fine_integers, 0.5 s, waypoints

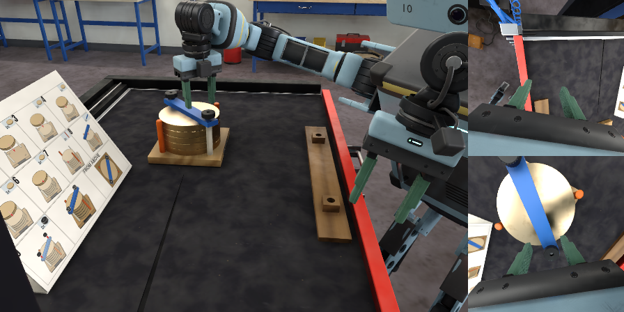R 510 -442 168, -1 -2 -100, -100 5 1, 57. L 534 125 201, 28 -9 -96, 52 -82 23, 57. Base. Camera 942 365 528, -48 -72 -50, -83 56 -1
50960,-44235,16843,21486,-22625,34,5655,53391,12523,20114,28249,8539,3667,5658,0,0,0

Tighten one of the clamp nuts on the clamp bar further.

50624,-40918,16766,27768,-14322,-84,5654,53387,12537,20055,28252,8542,3660,5658,-4,-2,-2
